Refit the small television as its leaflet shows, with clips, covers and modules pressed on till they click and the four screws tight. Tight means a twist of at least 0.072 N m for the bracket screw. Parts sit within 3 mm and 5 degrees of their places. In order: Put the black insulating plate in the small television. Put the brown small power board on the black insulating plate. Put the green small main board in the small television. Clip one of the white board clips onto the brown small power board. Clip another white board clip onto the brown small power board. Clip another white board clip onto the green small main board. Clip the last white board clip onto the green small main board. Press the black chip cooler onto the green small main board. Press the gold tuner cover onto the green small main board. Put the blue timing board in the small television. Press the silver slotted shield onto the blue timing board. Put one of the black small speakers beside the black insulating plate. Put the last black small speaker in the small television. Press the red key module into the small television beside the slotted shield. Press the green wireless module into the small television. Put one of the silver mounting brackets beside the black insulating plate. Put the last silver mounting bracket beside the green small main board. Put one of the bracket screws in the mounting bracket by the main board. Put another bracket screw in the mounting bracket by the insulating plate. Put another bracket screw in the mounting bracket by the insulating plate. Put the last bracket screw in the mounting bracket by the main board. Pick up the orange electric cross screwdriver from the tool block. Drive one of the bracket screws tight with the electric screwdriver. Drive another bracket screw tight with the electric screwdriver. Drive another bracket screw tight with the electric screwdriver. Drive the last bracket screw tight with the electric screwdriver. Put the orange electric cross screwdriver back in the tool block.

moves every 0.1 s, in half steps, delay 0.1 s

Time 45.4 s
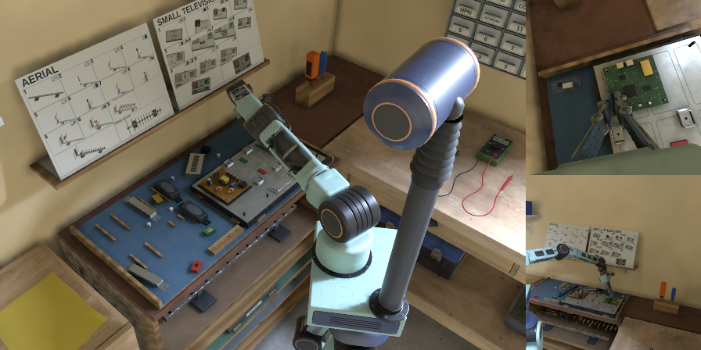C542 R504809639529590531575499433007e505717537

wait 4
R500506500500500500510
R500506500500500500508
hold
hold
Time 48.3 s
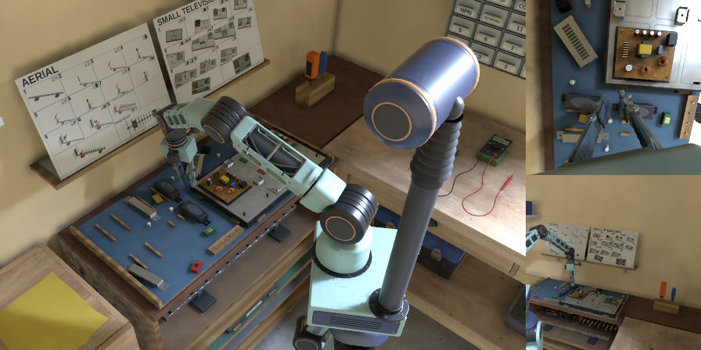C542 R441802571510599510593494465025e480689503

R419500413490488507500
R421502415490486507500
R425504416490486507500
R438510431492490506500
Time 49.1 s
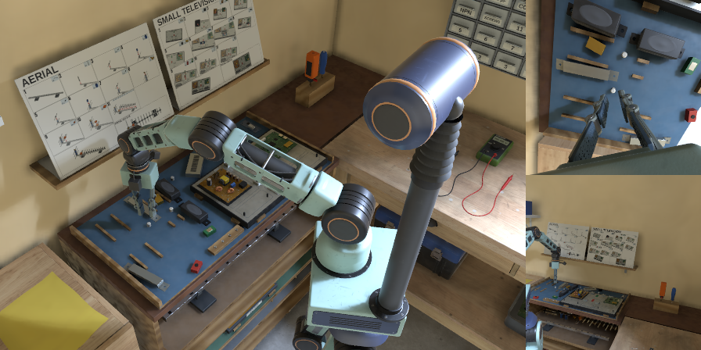C542 R413805541500600500598500481025e473693493

R499508501
R500502500
hold
hold
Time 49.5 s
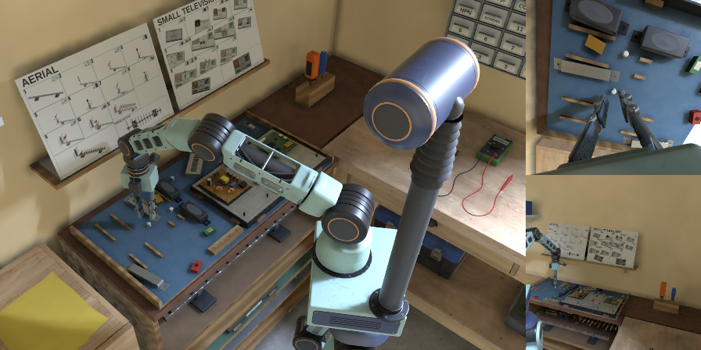C542 R413808541500600500598500481025e473694493

hold
hold
R501518501501500499500
R502536504
R502544504
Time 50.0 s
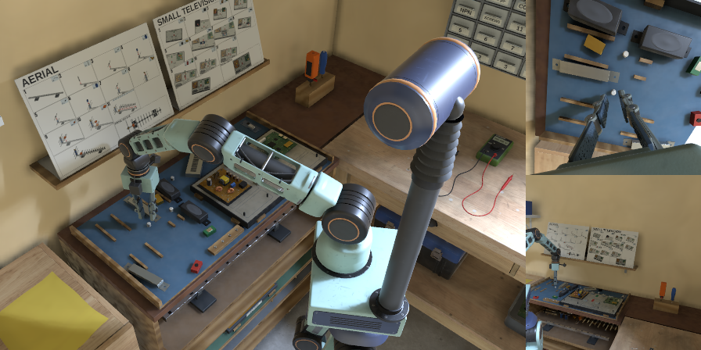C542 R413810541501600500598499481025e473695493

R501536501
R500528500
R500520500
R500512500
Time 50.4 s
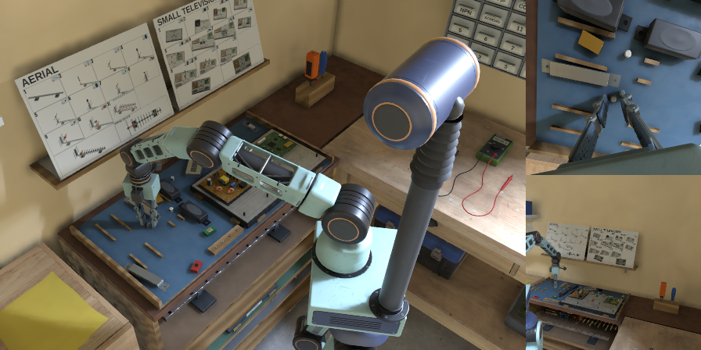C542 R413817541501600500598499481025e472700495

hold
hold
R500500500500500500475
hold
hold
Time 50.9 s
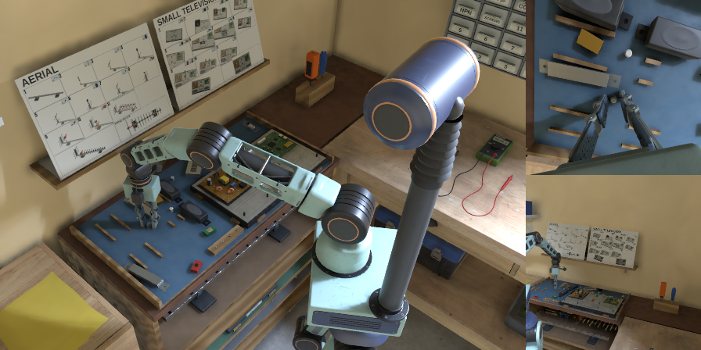C542 R413818541501600500598499481025e471701495

hold
hold
hold
hold
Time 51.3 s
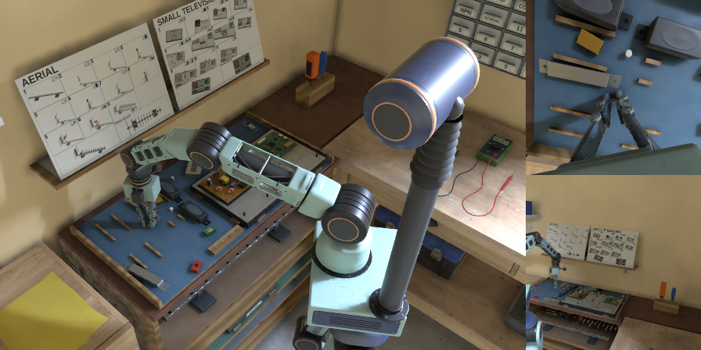C542 R413818541501600500598499481012e471701495

hold
R501478501
R509460503500496500500
R537456513500472500500
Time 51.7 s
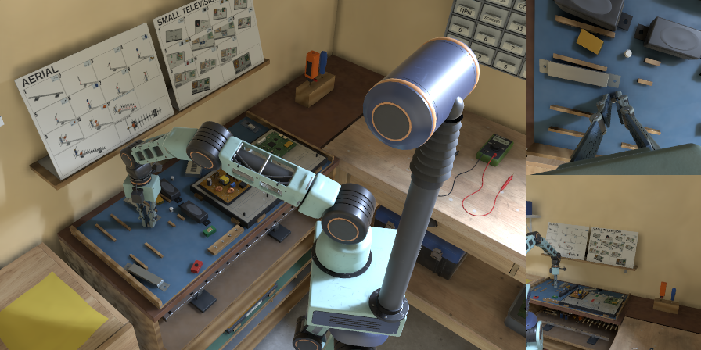C542 R413817541501600500598499481011e472700495

R572468526501448499500
R592476534500434500500
R599484535499430499500e548438534
R600488536500426497500
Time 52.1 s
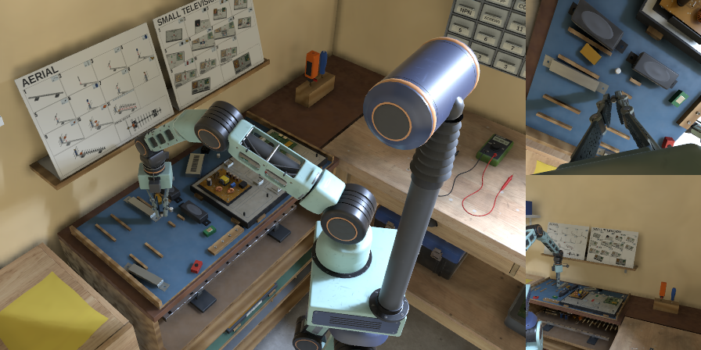C542 R429809547500600501598500520011e481683500

R603488536500426497500
R603486536499426499500
R603486536500424500500
R602488535500424500500
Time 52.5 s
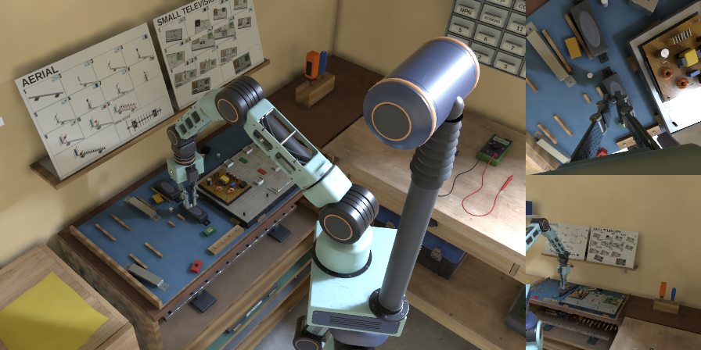C542 R449806553500600501577499564011e491674507

R597488534501428499500
R586492531500438497500
R569496523499450499500
R541506514500468500500
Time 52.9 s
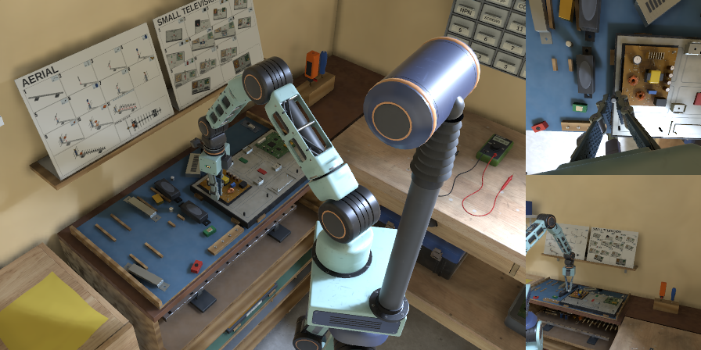C542 R469804560500600501535499594011e506667515

R521512506500484500500
R507512501
R501508501
R499504501501500499500
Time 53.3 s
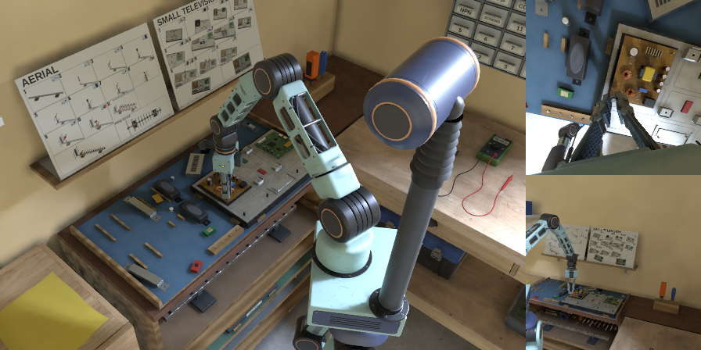C542 R475806562500600500520500598011e510668519

hold
R500500500
hold
hold
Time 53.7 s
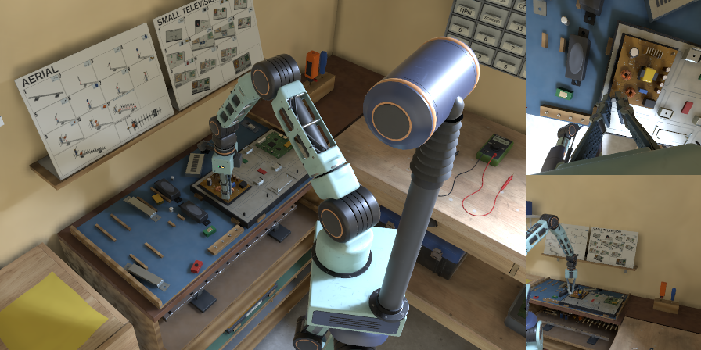C542 R475806562500600501520499598011e510668519

hold
hold
R500500500498500496500
R499502499497500492500
R499504499497500489500
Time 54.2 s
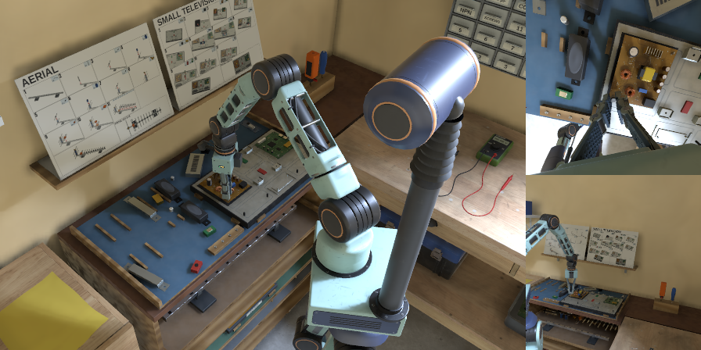C542 R475806563501600500520500598011e509668519

R499504499498500490500
R500508497
R500512500
R501514501
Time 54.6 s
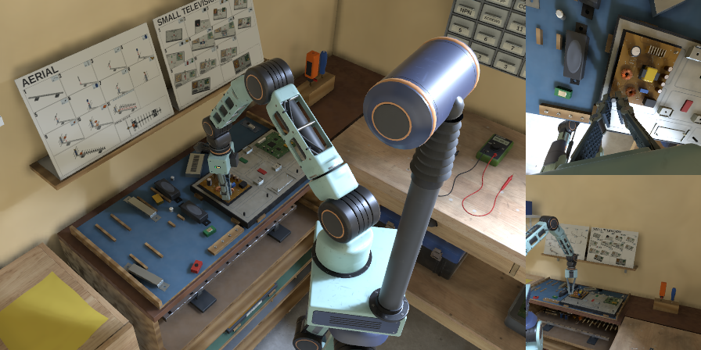C542 R475808562508600499520500598011e505671518

R501512501
hold
hold
R501502501
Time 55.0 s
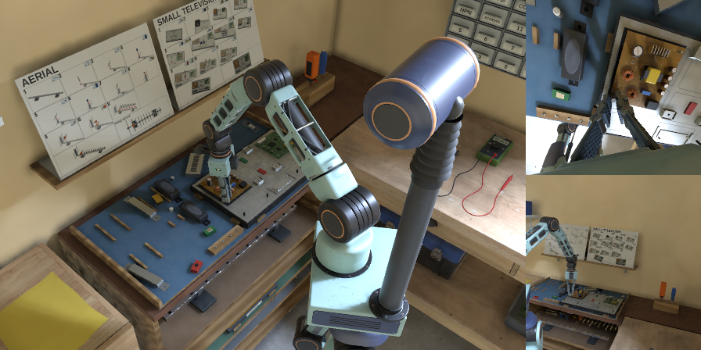C542 R475809562507600499520500598011e505672519

hold
R501504501
R501512501
R501520499
R501526499
R501530499
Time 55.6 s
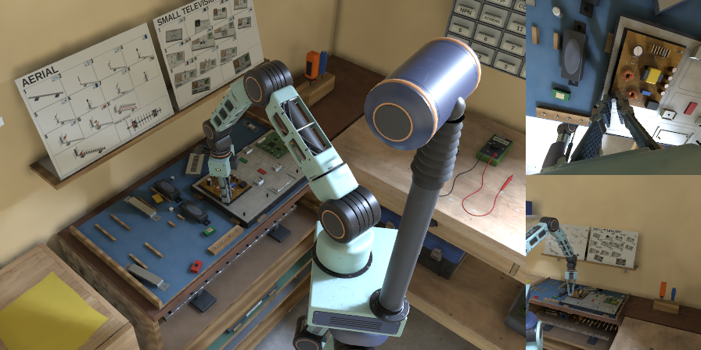C542 R475810562507600499520500598011e505672519

R500532500
R500534500
hold
hold
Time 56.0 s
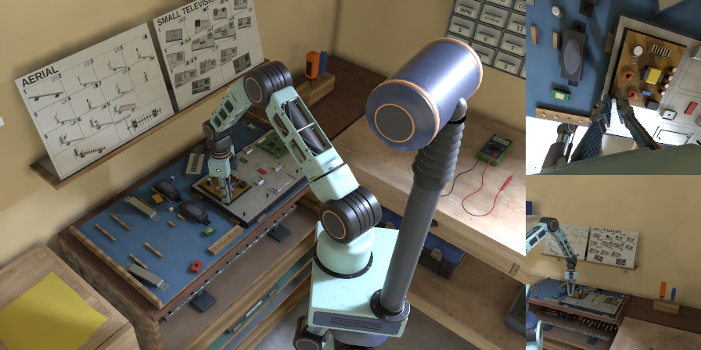C542 R475810562508600499520500598011e504673519

hold
R500522500
R500512500
R500504500
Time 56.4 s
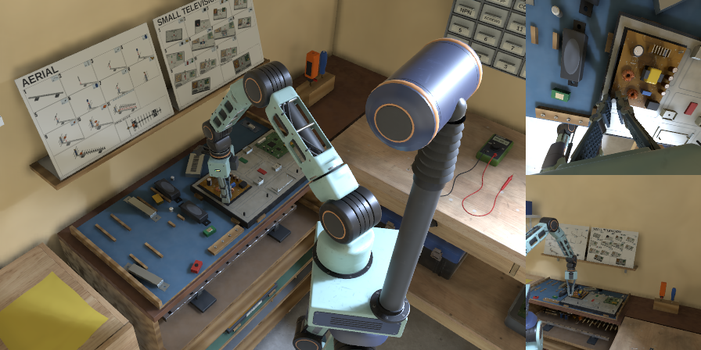C542 R475810562508600499520500598011e504673519

R500500500
R500496500
hold
R500494500
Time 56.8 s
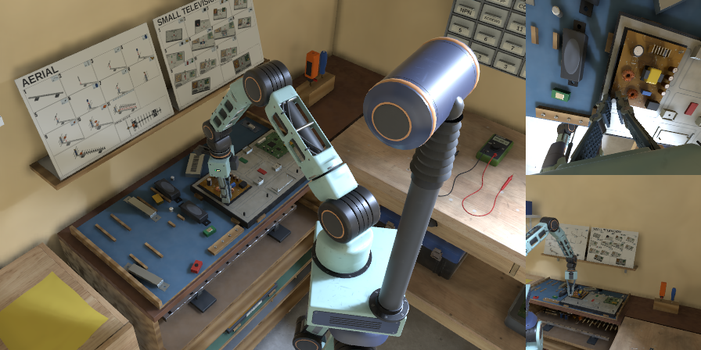C542 R475810562508600499520500598011e505672519

hold
hold
R500494500500500500510
R500494500500500500509
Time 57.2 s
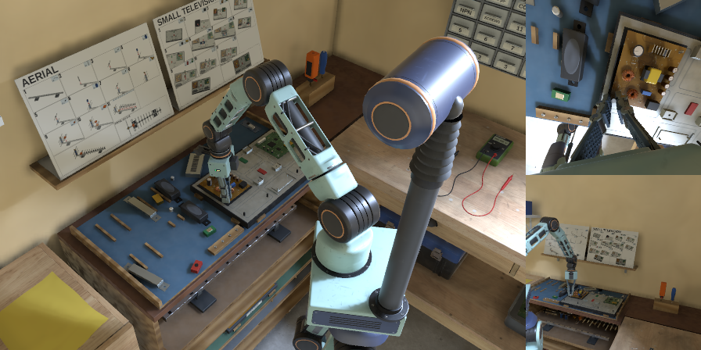C542 R475810562508600499520500598012e505672519

hold
hold
hold
hold
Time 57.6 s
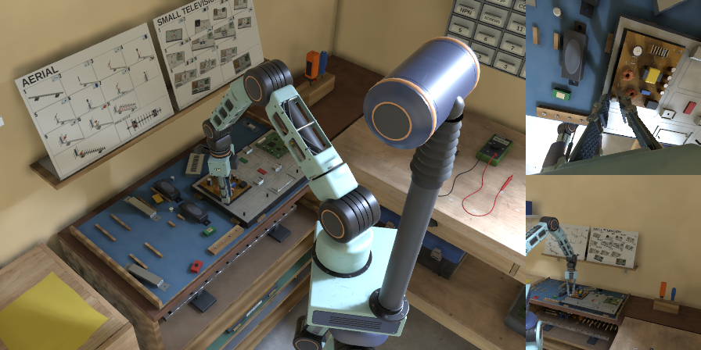C542 R475809562507600499520500598020e505672519

R493484499500502500500
R479470496500506500505
R442476495501518501500
R408494490502530504500
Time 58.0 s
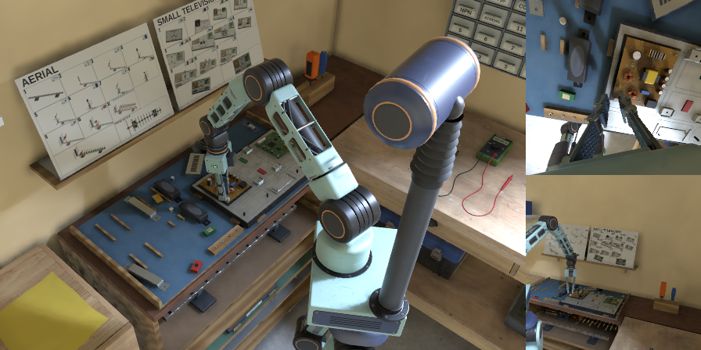C542 R472805562507600499523500597023e505670517

R385502488503536506500
R384500487503538506500
R384500487503538506500
R389500489502534504500
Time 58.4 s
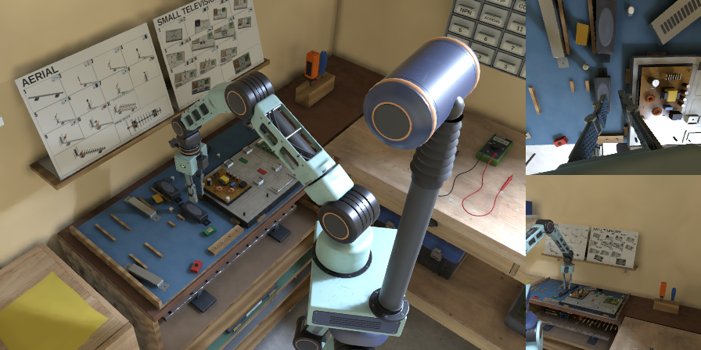C542 R448805559504600499549499587025e494677513

R409502492502528504500
R435504494502522504500
R460508496502514504500
R479512499
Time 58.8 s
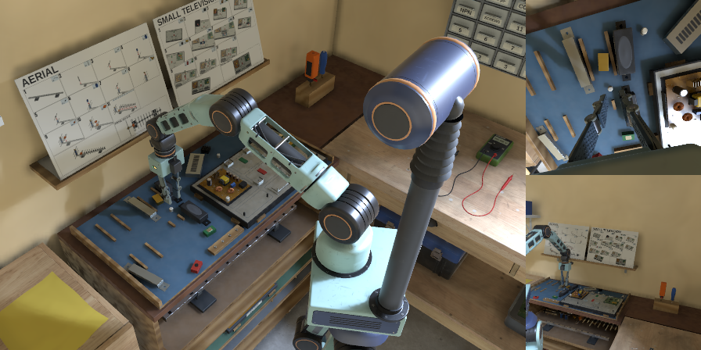C542 R429806558501600500565499576025e484688509

R492512500500502503500
hold
R503502500
hold
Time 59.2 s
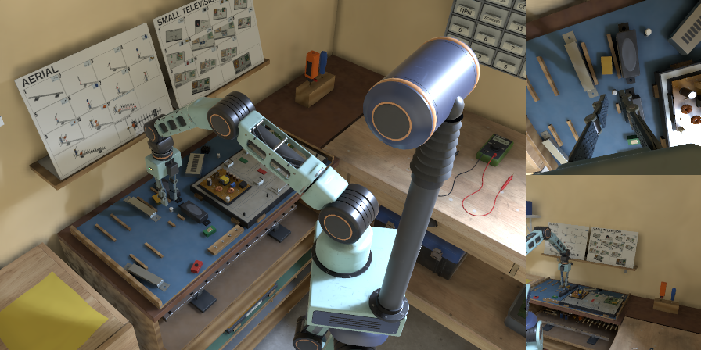C542 R428807558500600500566500575025e484689509

hold
R499500501
hold
hold
hold
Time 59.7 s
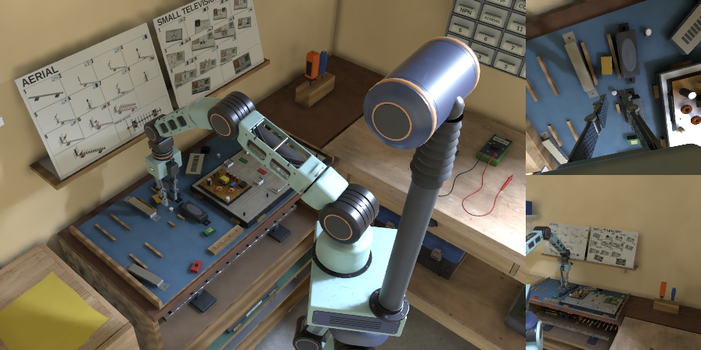C542 R428808558500600500566500575025e484689509

R501518501
R500536503
R500544503
R499536501
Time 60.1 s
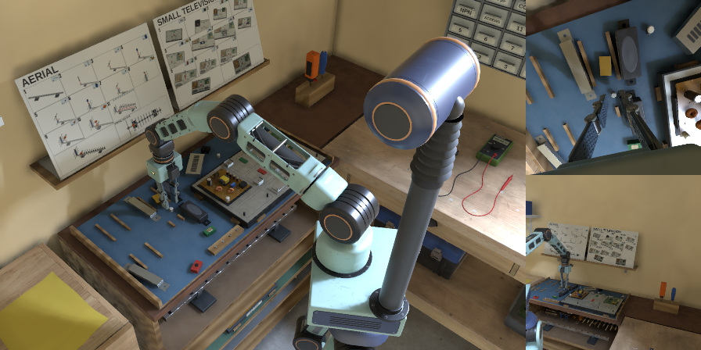C542 R428813558500600500566500575025e483692510

R500528500
R500520500
R500512500
hold
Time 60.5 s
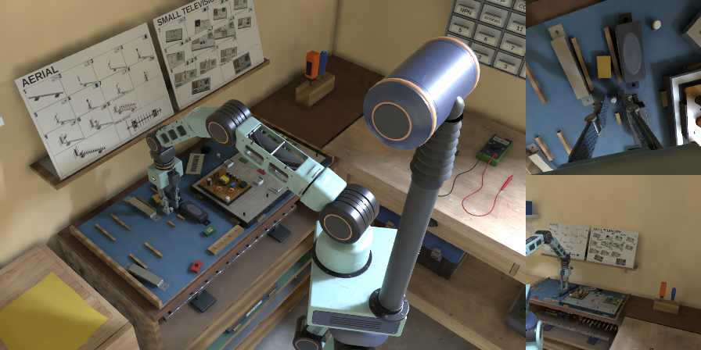C542 R428818558500600500566500575025e482696511

hold
R500498500500500500475
hold
hold
hold
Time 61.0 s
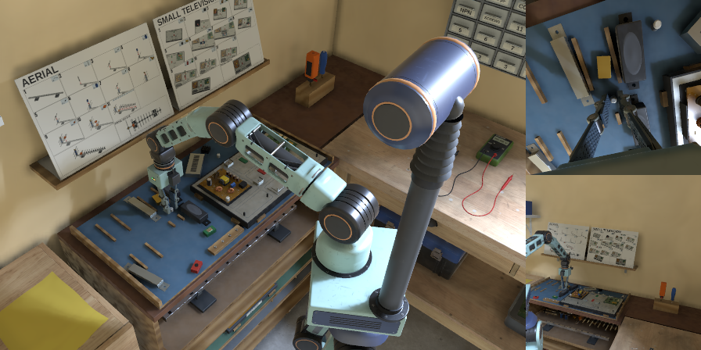C542 R428818558500600500566500575013e482696511

hold
hold
hold
hold
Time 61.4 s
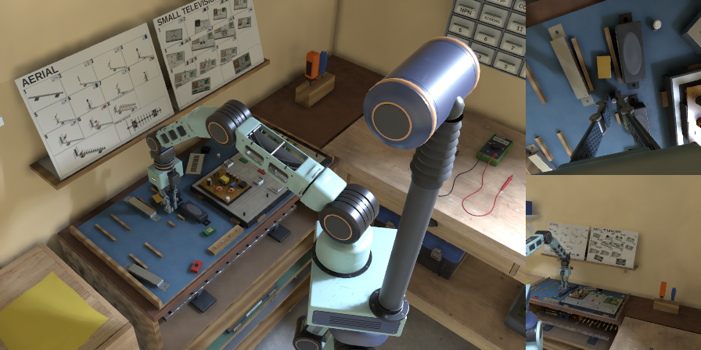C542 R428818558500600500566500575011e482696511

R500482500
R500460500
R501444501
R507442507
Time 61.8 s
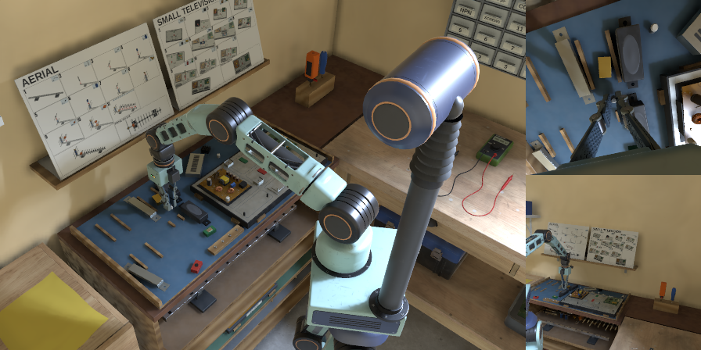C542 R428814558500600500566500575011e483693511

R528448529
R550460552
R570478574
R579492585
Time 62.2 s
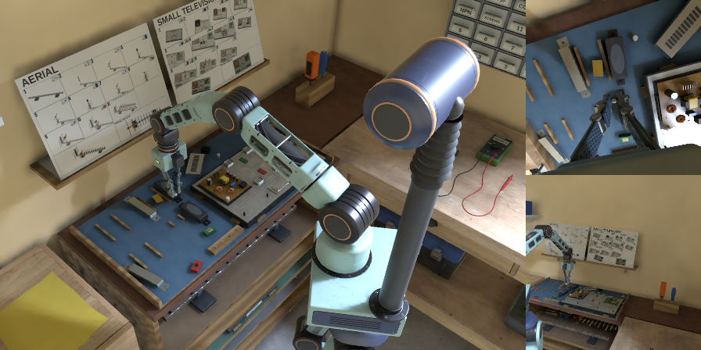C542 R434803564500600500566500575011e488686512

R584500589
R584500589501500499500
R583500586
R582500585
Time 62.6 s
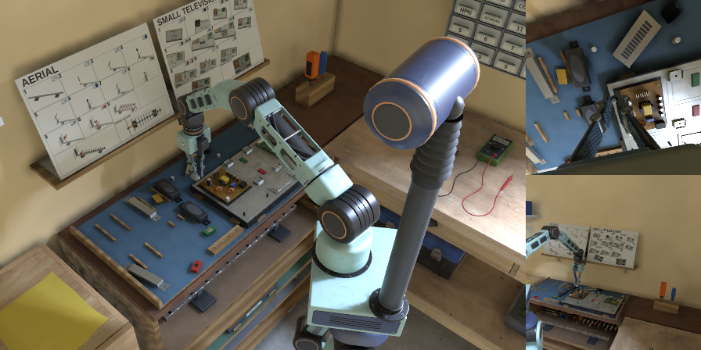C542 R452802583500600500566500575011e497687523

R570506574
R553508558
R529514533503500500500
R510518512
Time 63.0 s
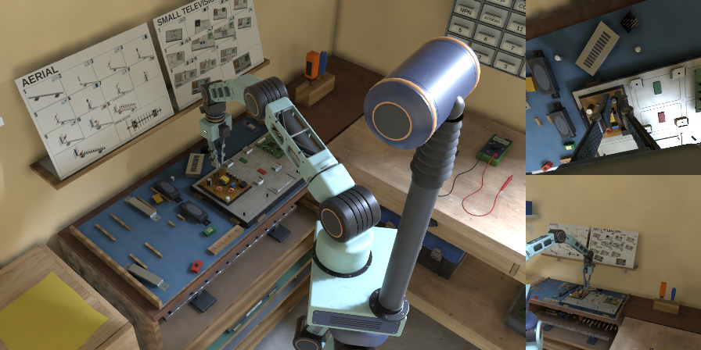C542 R467803599500600499566500575011e505692531

R501516501
R500510500
hold
hold
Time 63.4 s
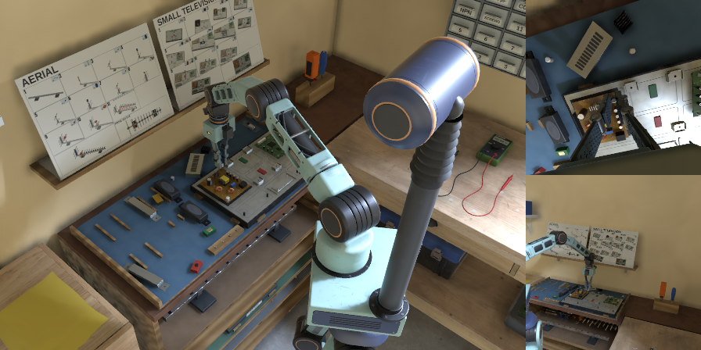C542 R468806600500600501566499575011e505693532

hold
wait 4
R499504499
R499508499
R499512499
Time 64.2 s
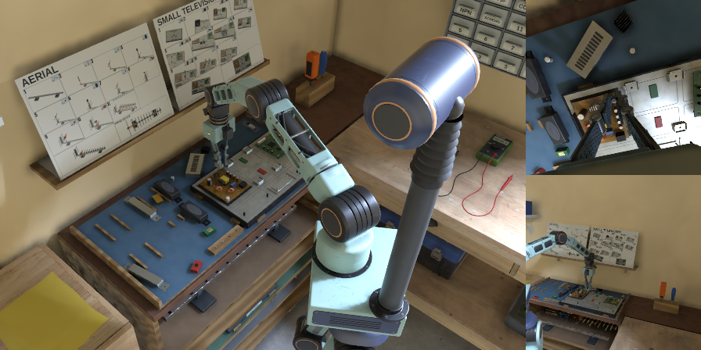C542 R468806600500600501566499575011e505694532

R500514500
R500514500
R500512500
R500508500
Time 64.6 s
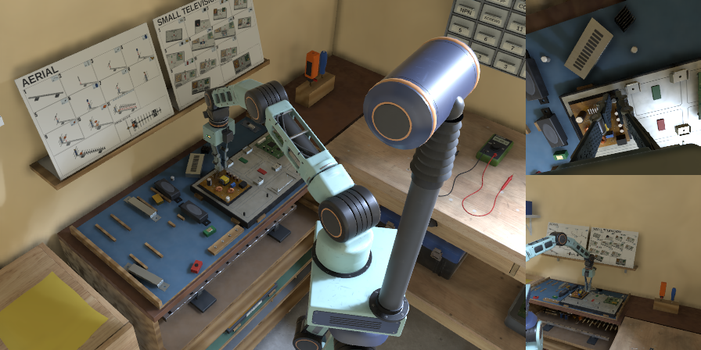C542 R468809600500600501566499575011e505695532

hold
hold
R500514500
R500526500
R500532500
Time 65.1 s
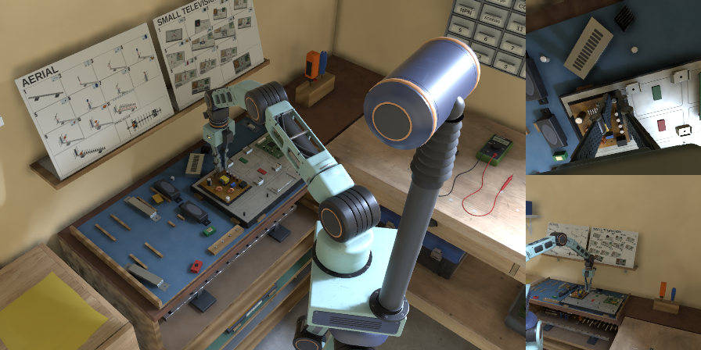C542 R468809600500600501566499575011e505696533

R500538500497500500500
R500542500
R500542500
hold
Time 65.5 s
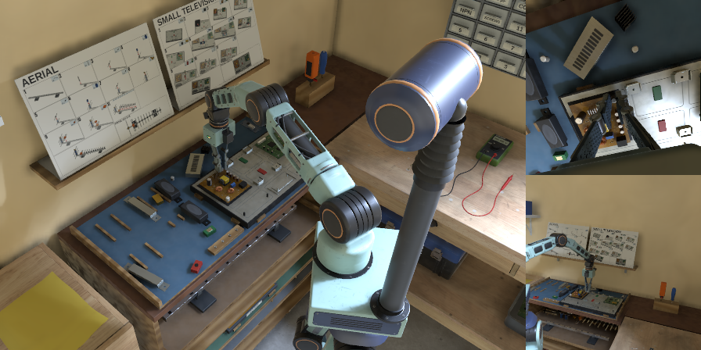C542 R468810600500600500566500575011e505698533

hold
hold
R500528500
R500516500
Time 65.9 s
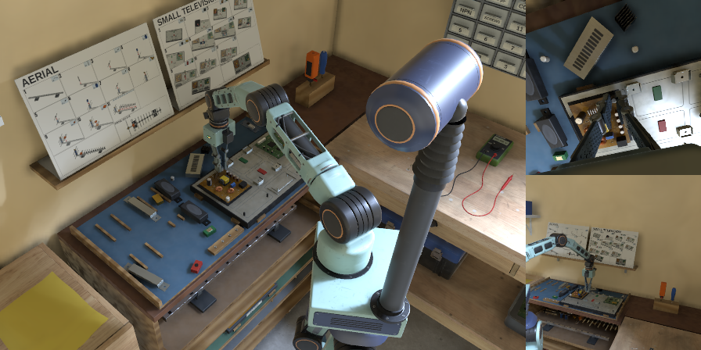C542 R468810600500600500566500575011e505698533

R500508500
R500502500
R500498500
R500496500
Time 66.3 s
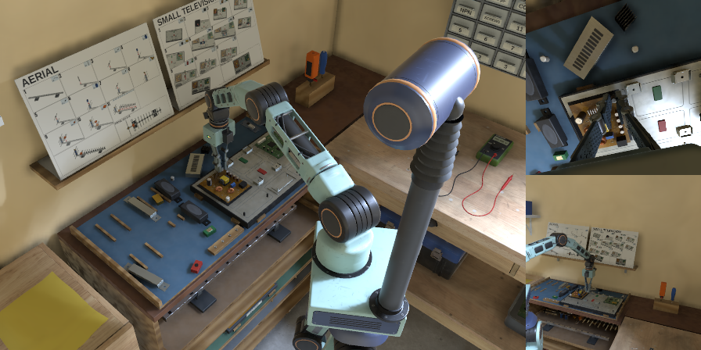C542 R468810600500600500566500575011e505696533

hold
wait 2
R500496500500500500510
R500496500500500500508
hold
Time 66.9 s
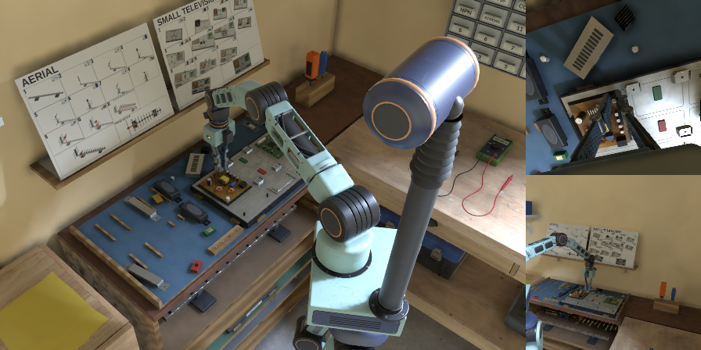C542 R468810600500600500566500575013e505696533

hold
hold
hold
R499482499
R489464498503498503500
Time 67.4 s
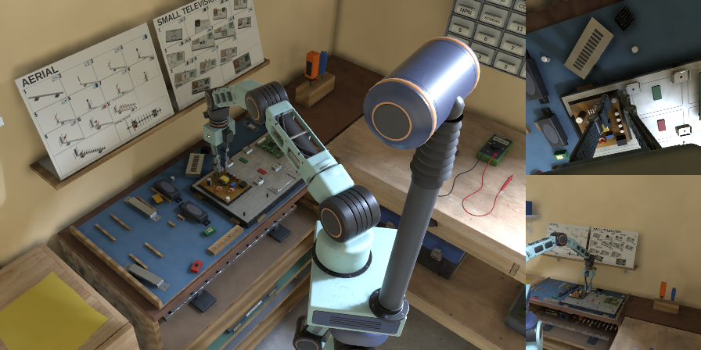C542 R468809600500600500566500575020e505695533

R454464490509492517500
R416478481517484529500
R396488479522480535500
R390494477524478536500
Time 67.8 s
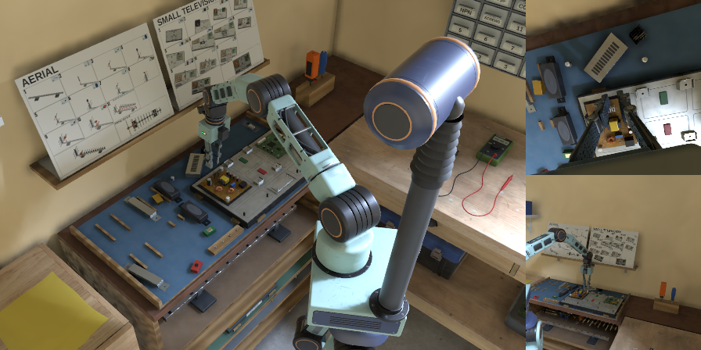C542 R456803597485599508559502580020e506685529

R392498478524480536500
R398500483524482533500
R419508496518486525500
R445518506510492515500
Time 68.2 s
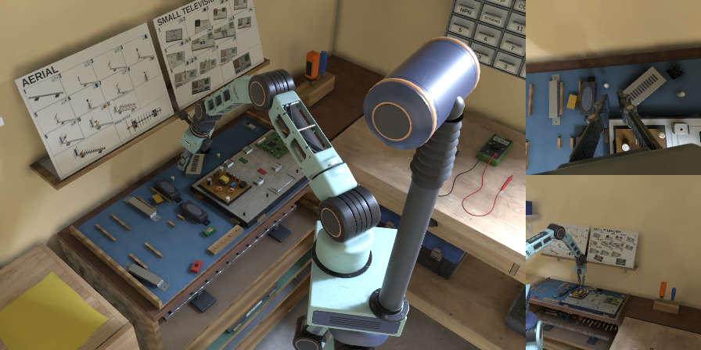C542 R435802593462591519548501588020e508684529

R468520511
R483516509
R493510507501500501500
R497506503
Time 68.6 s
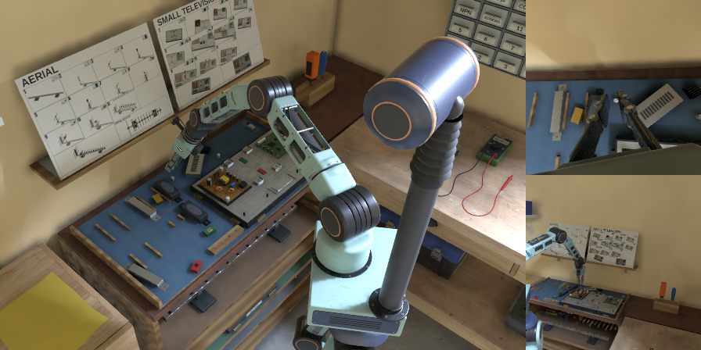C542 R427806595456587522544500590020e507690531

R499502501
hold
hold
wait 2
R499520499
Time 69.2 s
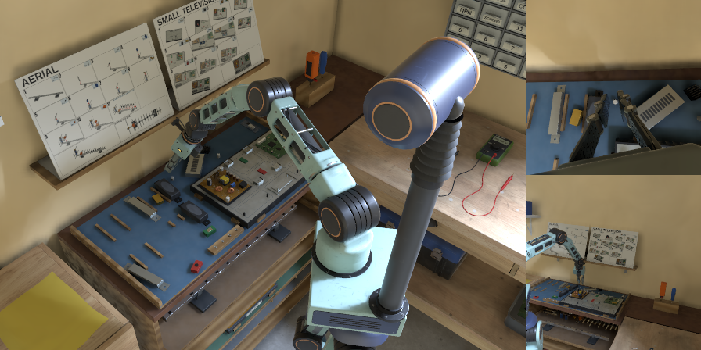C542 R426807595455587522544500590020e507691532

R496538499
R496544499
R499536499
R500528500
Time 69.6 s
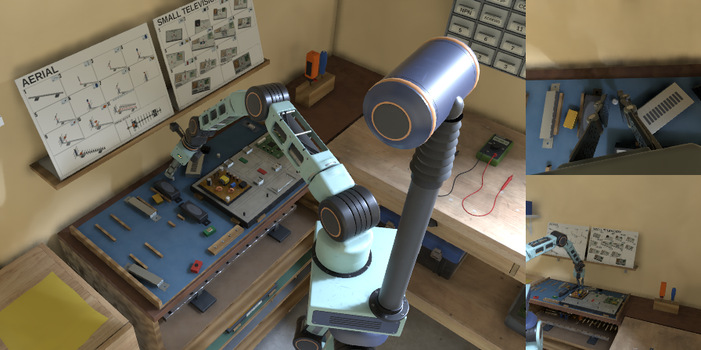C542 R425814595455587522544500590020e505695533

R500520500
R500510500
hold
hold
